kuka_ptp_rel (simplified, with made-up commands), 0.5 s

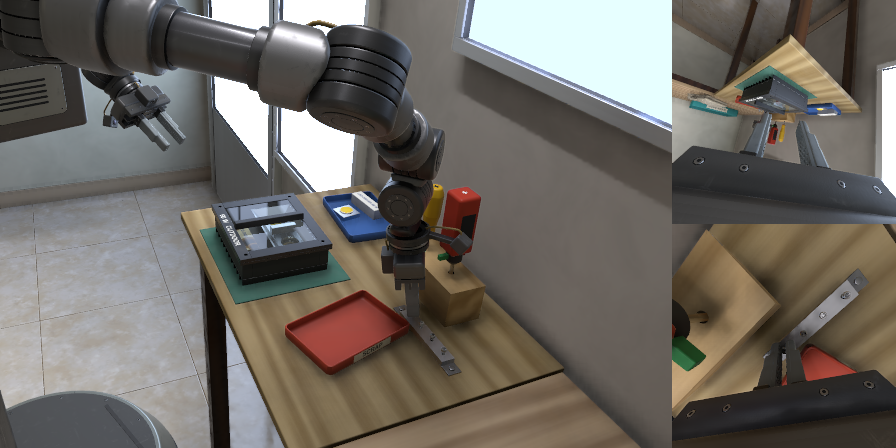R joints 85 62 -124 86 -49 -10 -14, 473 -560 27, 11 -14 -98, -78 -63 0, 8. L joints 57 43 -92 130 -21 -27 65, 381 27 149, 21 -79 -57, 97 26 0, 36. Torso joints 786. Base. Camera -219 -1026 658, 63 59 -50, 71 -70 6

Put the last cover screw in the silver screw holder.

R: PTP_REL {A1 -0.06, A2 -0.02, A3 0.01, A4 -0.02, A5 0.03, A6 -0.01, A7 0.01}
R: GRIP(19.6)
